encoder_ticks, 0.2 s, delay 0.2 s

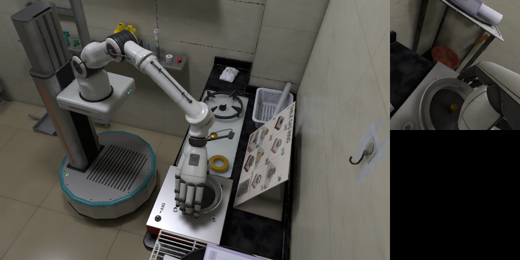R joints 22 49 62 -57 61 70, 761 -391 112, 11 -1 -99, 8 -100 2, 136, tips 21 -28 168, 30 161 170, 5 161 172, -18 156 169, -40 149 145. Torso joints 479. Camera 913 -974 1060, -21 67 -71, 94 33 3
2296,2606,2757,1398,2744,2846,136,21,-28,168,30,161,170,5,161,172,-18,156,169,-40,149,145,479

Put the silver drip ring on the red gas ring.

2295,2616,2776,1387,2708,2893,136,18,-17,171,28,150,174,6,151,174,-16,149,171,-40,149,145,479
